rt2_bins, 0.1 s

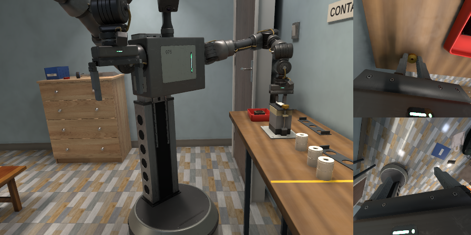R 448 -472 1064, 0 0 -100, 0 -100 0, 110. L 422 439 852, 0 0 -100, -74 -67 0, 24. Base. Camera 1037 -747 1160, -76 60 -27, 63 78 -5

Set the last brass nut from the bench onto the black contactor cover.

0 128 128 128 128 128 128 0 133 117 142 128 128 142 255 128 128 128
